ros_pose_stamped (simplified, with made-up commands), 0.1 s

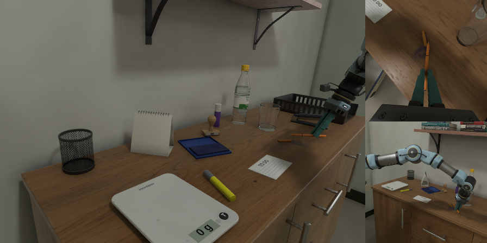R 301 -812 39, 39 15 -91, 36 -93 0, 7. Camera 439 144 324, 37 -88 -30, -91 -40 5
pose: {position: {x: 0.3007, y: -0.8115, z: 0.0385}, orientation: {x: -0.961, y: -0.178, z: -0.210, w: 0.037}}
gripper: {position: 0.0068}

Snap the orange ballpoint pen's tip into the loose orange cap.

pose: {position: {x: 0.2869, y: -0.8201, z: 0.0294}, orientation: {x: -0.954, y: -0.211, z: -0.208, w: 0.045}}
gripper: {position: 0.0000}
